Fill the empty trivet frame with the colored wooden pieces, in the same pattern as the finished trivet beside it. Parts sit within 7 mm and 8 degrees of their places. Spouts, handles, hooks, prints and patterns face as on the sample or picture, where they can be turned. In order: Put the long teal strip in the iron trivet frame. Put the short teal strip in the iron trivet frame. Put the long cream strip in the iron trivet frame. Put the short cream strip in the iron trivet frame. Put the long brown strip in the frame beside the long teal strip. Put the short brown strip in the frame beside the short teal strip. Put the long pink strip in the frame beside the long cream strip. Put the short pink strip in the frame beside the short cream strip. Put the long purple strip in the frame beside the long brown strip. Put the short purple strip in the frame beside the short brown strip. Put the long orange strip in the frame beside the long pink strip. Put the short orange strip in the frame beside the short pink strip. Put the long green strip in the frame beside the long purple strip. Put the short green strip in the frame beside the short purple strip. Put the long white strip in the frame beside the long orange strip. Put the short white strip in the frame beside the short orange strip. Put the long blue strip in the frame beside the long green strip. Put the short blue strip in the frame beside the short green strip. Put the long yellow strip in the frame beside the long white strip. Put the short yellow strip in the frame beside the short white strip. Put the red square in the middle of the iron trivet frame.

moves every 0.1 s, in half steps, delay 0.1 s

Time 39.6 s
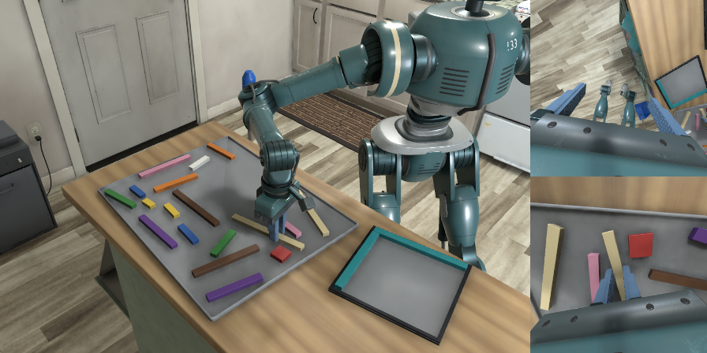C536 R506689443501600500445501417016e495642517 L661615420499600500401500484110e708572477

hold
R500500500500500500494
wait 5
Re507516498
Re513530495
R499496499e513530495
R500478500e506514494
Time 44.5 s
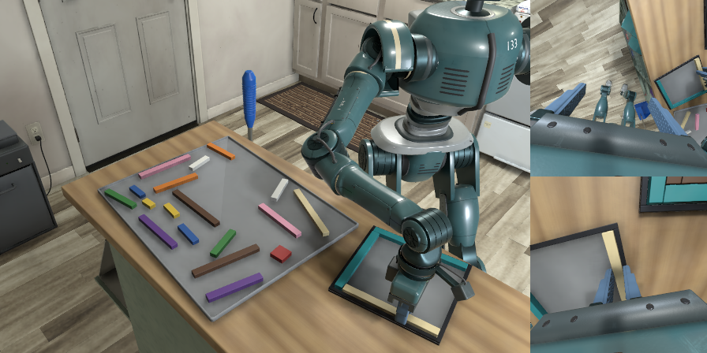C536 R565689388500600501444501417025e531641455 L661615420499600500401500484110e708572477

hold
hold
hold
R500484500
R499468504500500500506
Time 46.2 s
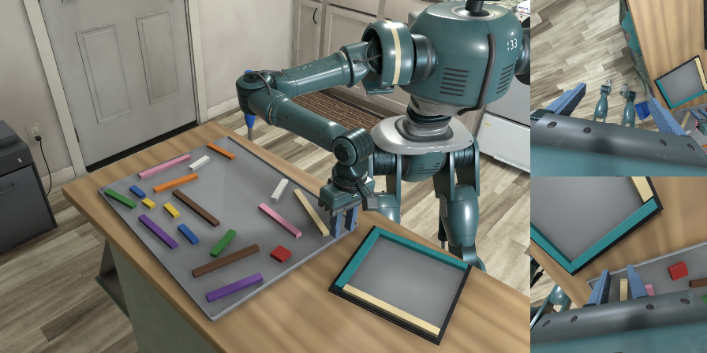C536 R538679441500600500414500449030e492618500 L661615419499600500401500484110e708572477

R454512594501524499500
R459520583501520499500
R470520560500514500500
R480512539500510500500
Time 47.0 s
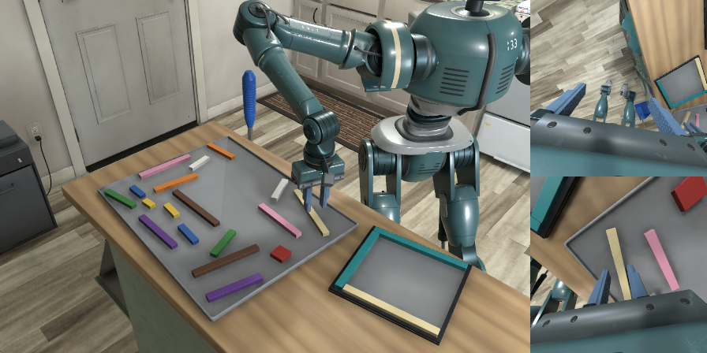C536 R529683461500600500406500465030e493592516 L661615420499600500401500484110e708572477

hold
hold
hold
R498514496
R497526494499500499500
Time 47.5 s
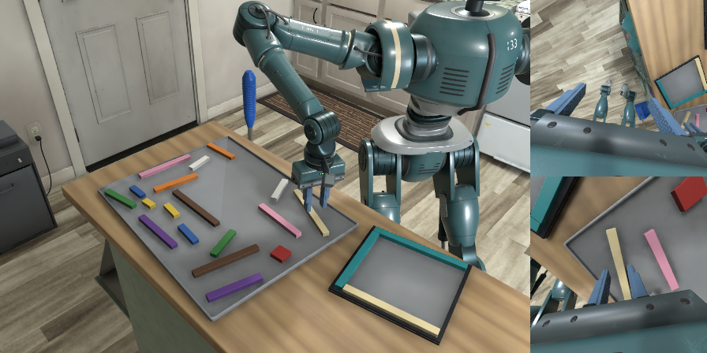C536 R528684460499600501406500465030e493593515 L661615420499600500401500484110e708572477

R497528497
R499522499
R500512500
R500504500
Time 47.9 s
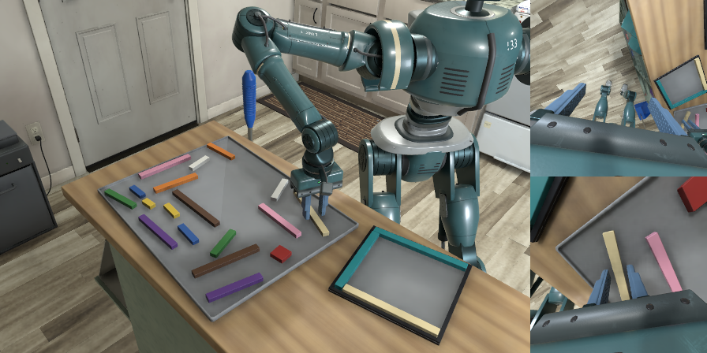C536 R528689460500600500406500465030e492595514 L661615420499600500401500484110e708572477

hold
R500500500500500500480
hold
hold
hold
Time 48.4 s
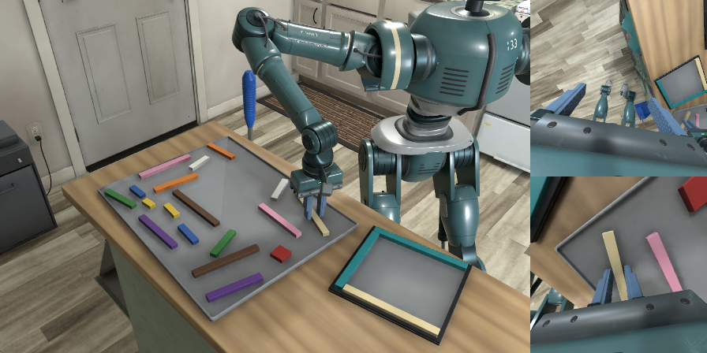C536 R528689460500600500406500465017e492595514 L661615420499600500401500484110e708572477

hold
R500500500500500500494
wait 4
R500480500
R503462497500502500500
R517458483500508500500
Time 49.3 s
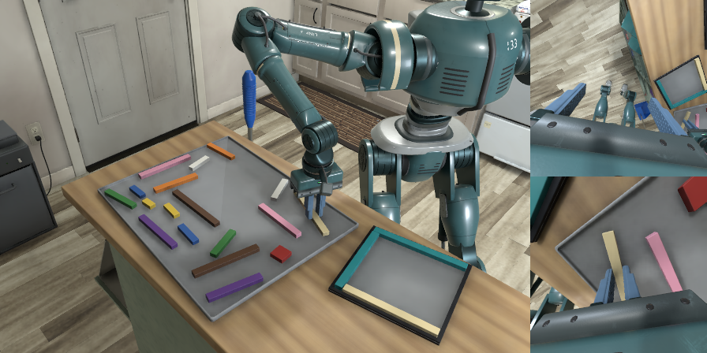C536 R528686460500600500406500465016e492593515 L661615419500600500401500484110e708572477

R533466465500516500500
R551476444501524501500
R564486431501530501500
R570494423500532500500
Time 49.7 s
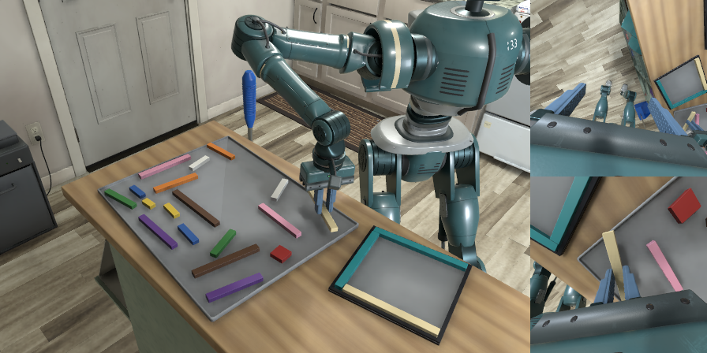C536 R536679451500600500402500478016e491609505 L661615420500600500401500484110e708572477

R570498423500534500500
R570500423501534499500e552618403
R572500422500534500500e564590404
R573500423500532500500e571568408
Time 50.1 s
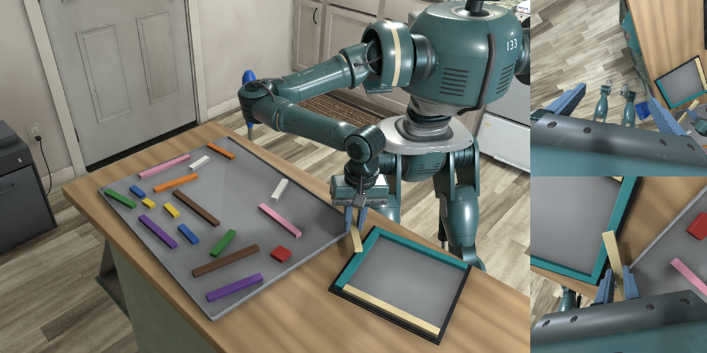C536 R551679434501600502400501503016e501636485 L661615419500600500401500484110e708572477

R573502426500532500500e572540414
R572500425500532500500e566510419
R570500423501534499500e568496424
R573500423501534499500e568486429
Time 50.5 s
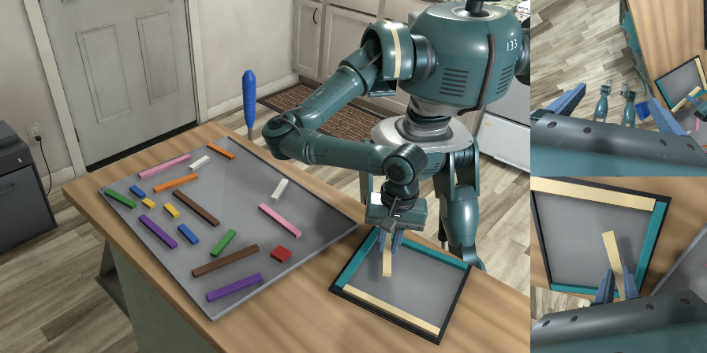C536 R567679418501600503404500527016e516640466 L661615420500600500401500484110e708572477

R572502425500532500500
R565508429500530500500
R557518438500526500500
R541518454499520499500
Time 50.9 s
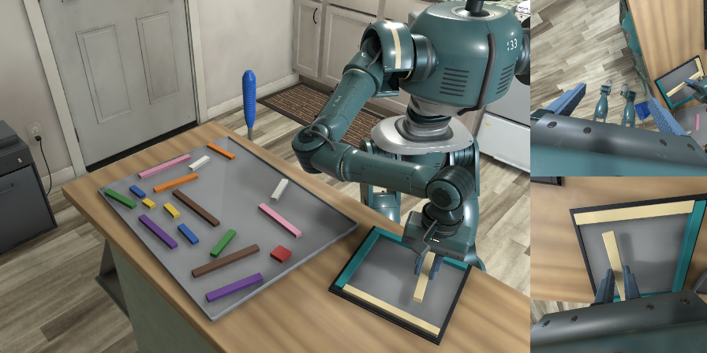C536 R581680402501600504413499549016e532639454 L661615419500600500401500484110e708572477

R528514471499512499500
R512508487499506499500
hold
hold
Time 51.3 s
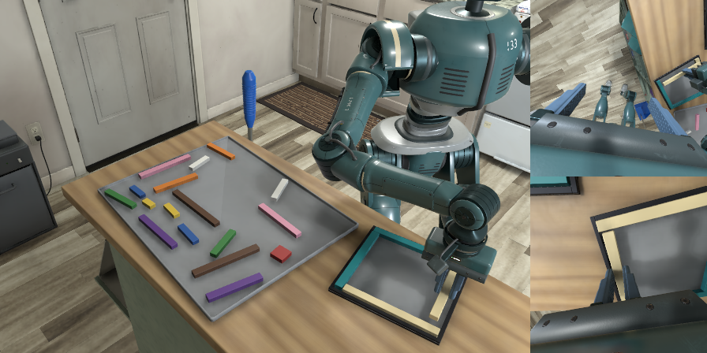C536 R586682397502600503417500556016e537640452 L661615419500600500401500484110e708572477

hold
hold
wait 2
R506514500
R511526497503500500500
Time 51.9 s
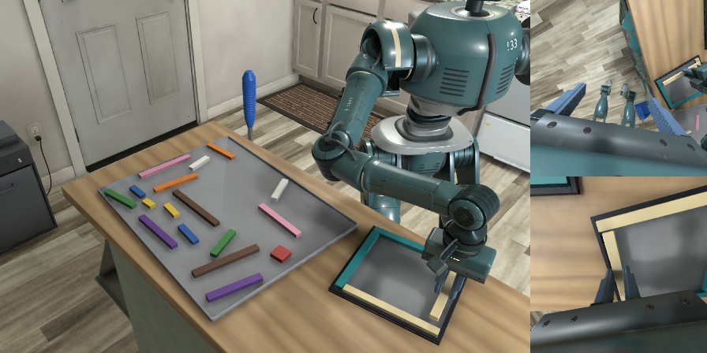C536 R586683397502600503417500556016e537640452 L661615420499600500401500484110e708572477

R507522496
R500508494500500500500
R498508496494500503500
R501514499493500504500
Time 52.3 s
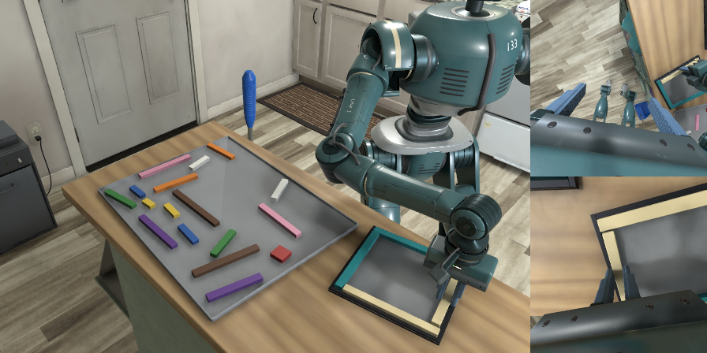C536 R587687396502600504417499556016e538641452 L661615419499600500401500484110e708572477

R504512498494500503500
R504506498
R504502498
R503500500500500500510
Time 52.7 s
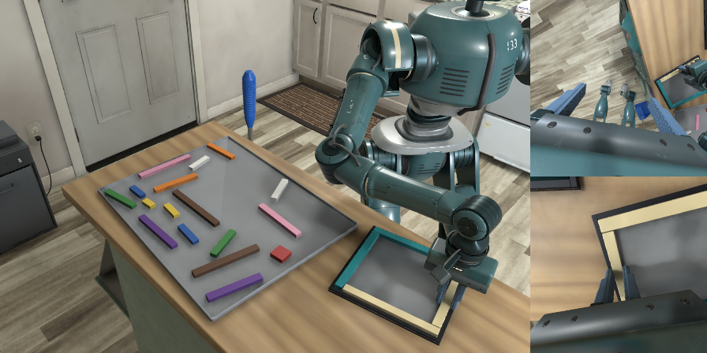C536 R588689396500600500417500555016e539642452 L661615420500600500401500484110e708572477

R503500500500500500508
hold
hold
hold
hold
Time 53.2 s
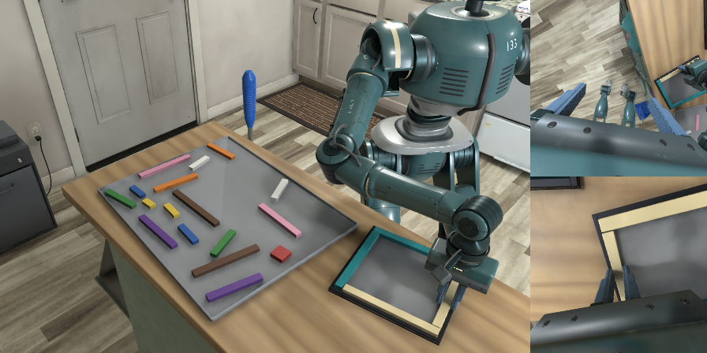C536 R588689396499600500417499555024e539642452 L661615420500600500401500484110e708572477

hold
hold
R500484500
R496470502500500500506
R478462512500494500500
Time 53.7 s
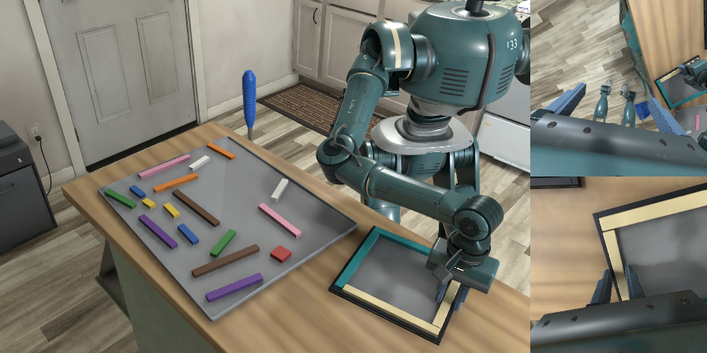C536 R589687396500600500417500555024e539641451 L661615419499600500401500484110e708572477

R455466524500486500500
R429474537500478500500
R412480546500474500500
R405488550500472500500
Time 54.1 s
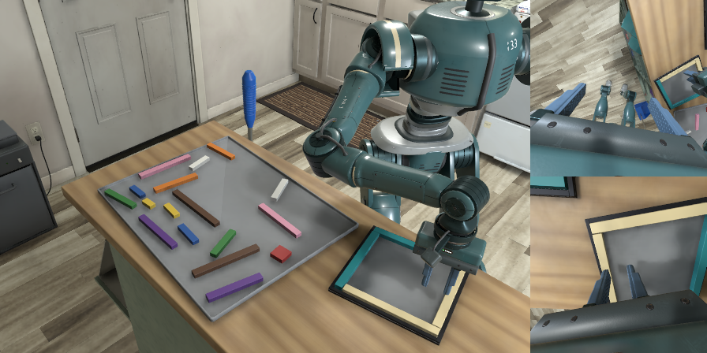C536 R577680402500600500411500545030e525638458 L661615419499600500401500484110e708572477

R405496550501470501500
R405500550501470501500
R405502550501472501500
R405500550503472500500
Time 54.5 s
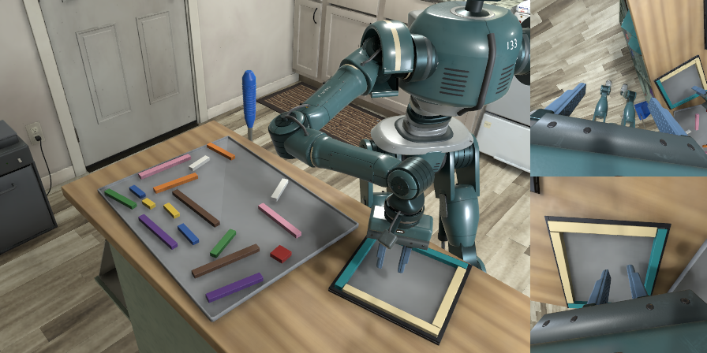C536 R557679413499600500403499525030e508634473 L661615419499600500401499484110e708572477

R405500550501472499500
R405500550500472500500
R405500550500470500500
R406500549501470501500
